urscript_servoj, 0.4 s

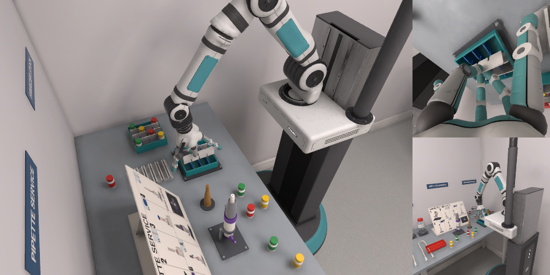R joints 3 31 116 -3 45 89, 475 -26 95, -22 -2 -98, 1 -100 2, 2, tips 0 -7 146, 98 -31 142, 6 8 146, -6 7 148, -95 -31 143. Torso joints 712. Base. Camera 730 696 947, -27 -65 -71, -92 39 0
servoj([0.0466, 0.5480, 2.0201, -0.0438, 0.7929, 1.5551])
rq_move(252)
set_thumb([0.000, -0.007, 0.146])
set_index([0.098, -0.031, 0.142])
set_middle([0.006, 0.008, 0.146])
set_ring([-0.006, 0.007, 0.148])
set_little([-0.095, -0.031, 0.143])
set_torso([0.712])
set_base([0.000, 0.000, 0.0000])

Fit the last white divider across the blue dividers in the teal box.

servoj([0.0524, 0.5550, 2.0222, -0.0299, 0.7778, 1.5197])
rq_move(255)
set_thumb([0.000, 0.001, 0.142])
set_index([0.100, -0.032, 0.140])
set_middle([-0.001, 0.001, 0.141])
set_ring([0.000, 0.000, 0.142])
set_little([-0.100, -0.033, 0.139])
set_base([0.000, 0.000, -0.0001])
